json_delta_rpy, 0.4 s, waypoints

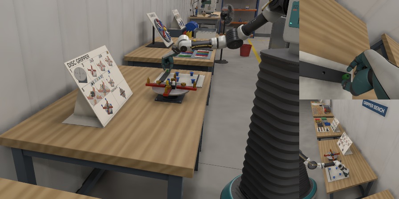R 428 -687 863, 0 0 -100, 68 -73 0, 13, tips 15 27 124, 15 67 125, 6 44 74, -10 40 66, -22 39 59. Base. Camera 1010 991 1327, -25 -90 -36, -97 26 1

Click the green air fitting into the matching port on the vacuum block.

{"arm": {"position": {"x": -0.7, "y": 0.4, "z": -2.4}, "grip": 0.09, "thumb": {"thumb_x": 0.0, "thumb_y": 4.0, "thumb_z": 0.0}, "index": {"index_x": 0.0, "index_y": -4.0, "index_z": 0.0}, "middle": {"middle_x": -0.4, "middle_y": -0.4, "middle_z": -0.6}, "ring": {"ring_x": -0.1, "ring_y": 0.4, "ring_z": -0.6}, "little": {"little_x": 0.2, "little_y": 0.0, "little_z": 0.1}}}
